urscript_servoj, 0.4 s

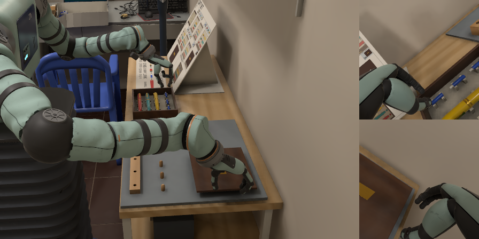R joints 51 65 -58 86 69 -52 67, 579 -330 55, 0 17 -99, 99 -14 -2, 49, tips 13 8 105, 20 70 105, 5 71 106. L joints 12 43 -11 117 57 -81 56, 467 272 59, 6 -17 -98, -100 1 -7, 4, tips 14 -28 105, 13 -52 105, 6 -36 55. Torso joints 284. Base. Camera 392 -1082 661, 8 87 -48, 100 -9 0
servoj([0.8950, 1.1388, -1.0194, 1.5049, 1.2130, -0.8990, 1.1671]) # right
rq_move(99) # right
set_thumb([0.013, 0.008, 0.105]) # right
set_index([0.020, 0.070, 0.105]) # right
set_middle([0.005, 0.071, 0.106]) # right
servoj([0.2113, 0.7459, -0.1844, 2.0357, 0.9921, -1.4160, 0.9815]) # left
rq_move(242) # left
set_thumb([0.014, -0.028, 0.105]) # left
set_index([0.013, -0.052, 0.105]) # left
set_middle([0.006, -0.036, 0.055]) # left
set_torso([0.284])
set_base([0.000, 0.000, 0.0000])

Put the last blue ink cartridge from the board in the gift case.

servoj([0.8942, 1.1391, -1.0192, 1.5057, 1.2112, -0.8982, 1.1680]) # right
servoj([0.2386, 0.7750, -0.1676, 2.0675, 1.0514, -1.4771, 1.0255]) # left
rq_move(245) # left
set_thumb([0.013, -0.028, 0.105]) # left
set_index([0.013, -0.051, 0.105]) # left
set_middle([0.006, -0.035, 0.060]) # left
